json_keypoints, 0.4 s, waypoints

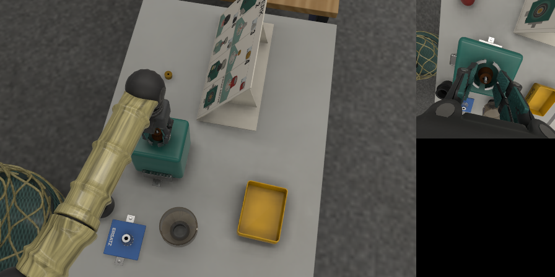R 749 92 197, 1 0 -100, 97 -23 0, 44. Camera 868 -387 1275, 1 39 -92, 100 -3 0
{"arm": {"points": [748.5, 91.8, 317.3, 718.0, 99.8, 197.1, 780.2, 84.9, 197.4]}}

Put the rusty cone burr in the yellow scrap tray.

{"arm": {"points": [748.4, 92.6, 317.9, 733.6, 96.9, 197.8, 764.6, 89.5, 197.9]}}
